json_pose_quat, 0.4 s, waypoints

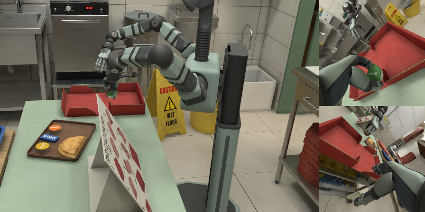R 568 -184 956, 4 20 -98, 15 97 21, 81, tips 12 -11 103, 18 89 104, 3 89 105, -11 90 102. L 440 133 966, 0 1 -100, -53 85 1, 40, tips 13 -14 104, 20 -66 105, 5 -66 105, -9 -36 47. Base. Camera 42 1640 1674, 11 -89 -44, -99 -14 5
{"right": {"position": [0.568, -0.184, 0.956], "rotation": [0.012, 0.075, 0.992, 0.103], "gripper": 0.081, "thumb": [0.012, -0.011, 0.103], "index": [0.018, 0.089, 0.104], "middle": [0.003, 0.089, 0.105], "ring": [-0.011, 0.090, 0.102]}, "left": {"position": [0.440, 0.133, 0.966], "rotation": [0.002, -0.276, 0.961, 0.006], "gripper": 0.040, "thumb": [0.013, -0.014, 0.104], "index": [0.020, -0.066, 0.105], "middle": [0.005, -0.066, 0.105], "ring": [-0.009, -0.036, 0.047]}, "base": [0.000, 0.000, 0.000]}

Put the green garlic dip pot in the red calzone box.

{"right": {"thumb": [0.013, -0.010, 0.103], "ring": [-0.011, 0.089, 0.102]}, "left": {"position": [0.380, 0.034, 0.955], "rotation": [0.001, -0.253, 0.968, 0.005], "gripper": 0.026, "thumb": [0.014, -0.025, 0.103], "index": [0.019, -0.060, 0.104], "middle": [0.005, -0.060, 0.104], "ring": [-0.009, -0.036, 0.048]}}
